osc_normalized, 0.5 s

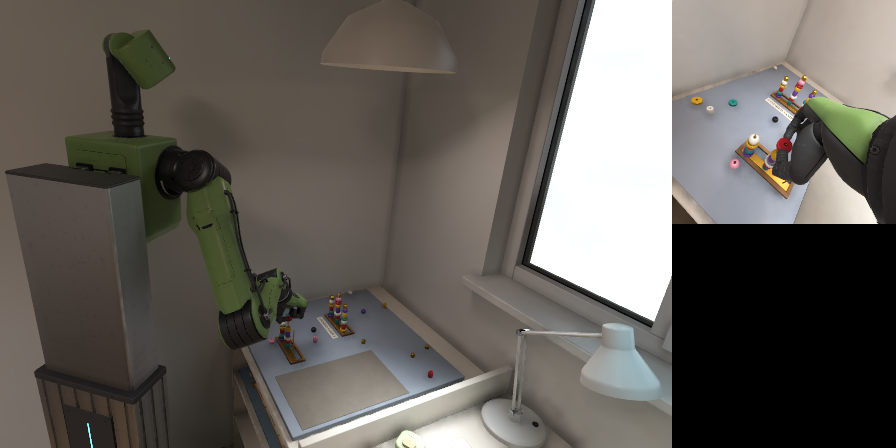R 327 -293 888, 8 15 -99, 84 -54 -1, 9, tips 18 30 107, 18 62 108, 6 44 66, -11 41 59. Base. Camera -731 -674 1624, 92 22 -33, 25 -97 7

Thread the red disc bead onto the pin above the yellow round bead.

[0.000, 0.003, -0.124, 0.003, 0.006, 0.024, 1.00, 0.000, 0.000, 0.000, 0.000, 0.000, 0.000, 0.000, 0.000, 0.000, 0.000, 0.000, 0.000, 0.000, 0.000, 0.000]
